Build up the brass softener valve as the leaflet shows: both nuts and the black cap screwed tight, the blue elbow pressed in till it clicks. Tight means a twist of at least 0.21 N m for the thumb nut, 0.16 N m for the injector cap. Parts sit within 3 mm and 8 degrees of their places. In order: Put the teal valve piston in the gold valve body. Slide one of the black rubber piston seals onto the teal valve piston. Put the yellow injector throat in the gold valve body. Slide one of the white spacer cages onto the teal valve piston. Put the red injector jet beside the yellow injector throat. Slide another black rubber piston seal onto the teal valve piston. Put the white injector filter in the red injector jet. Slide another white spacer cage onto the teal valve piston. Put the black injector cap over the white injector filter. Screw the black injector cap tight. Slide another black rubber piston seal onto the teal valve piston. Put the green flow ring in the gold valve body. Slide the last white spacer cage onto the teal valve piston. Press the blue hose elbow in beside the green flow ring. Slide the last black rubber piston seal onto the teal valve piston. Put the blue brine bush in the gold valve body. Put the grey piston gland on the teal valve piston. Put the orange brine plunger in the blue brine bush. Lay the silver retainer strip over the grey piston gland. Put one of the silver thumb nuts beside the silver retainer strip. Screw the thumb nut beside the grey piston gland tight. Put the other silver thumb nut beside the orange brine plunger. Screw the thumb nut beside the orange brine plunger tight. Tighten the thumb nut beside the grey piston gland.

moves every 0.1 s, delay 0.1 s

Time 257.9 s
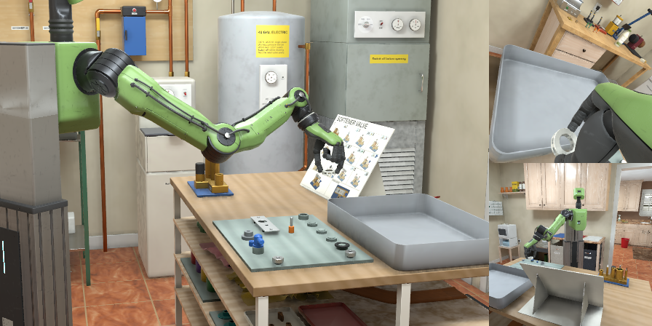C510 R566595772501600500594499465022t515520624i515570625m506544566r490541559e488571735

B500500583
B500500584
B500500584
B500500583
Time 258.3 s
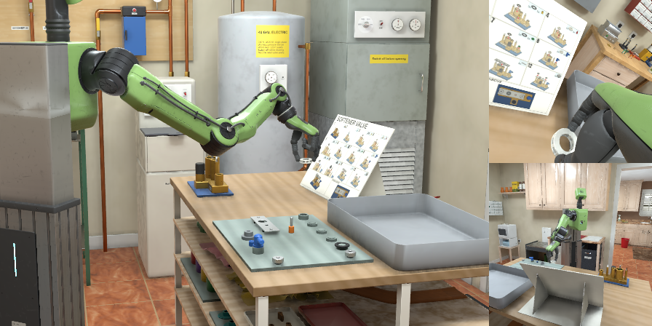C510 R549595824501600500600499492022t515520624i515570625m506544566r490541559e484571770

B500500582
B500500579
B500500575
B500500570
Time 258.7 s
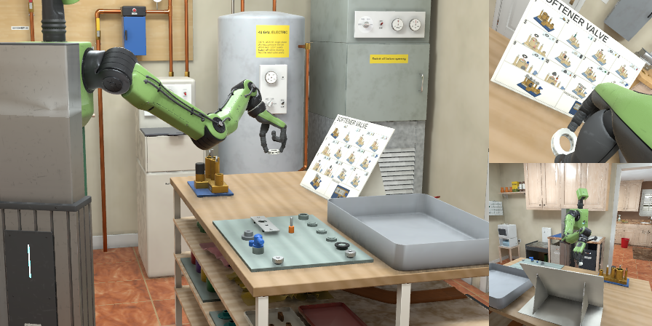C510 R527595859501600500599499513022t515520624i515570625m506544566r490541559e476571789

B500500565
B500500559
B500500553
R501500500 B500500546
